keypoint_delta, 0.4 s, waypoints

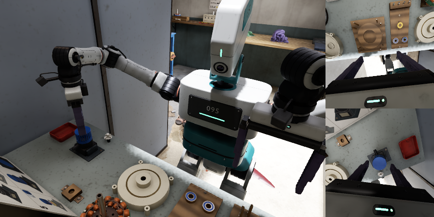R -298 449 634, 0 100 0, -39 0 92, 82. L 251 376 343, 0 100 0, -84 0 54, 128. Base. Camera 574, 1 51 86, 100 -2 0

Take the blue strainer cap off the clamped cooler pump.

R500542500484500537516500463 L500500500 B499500500
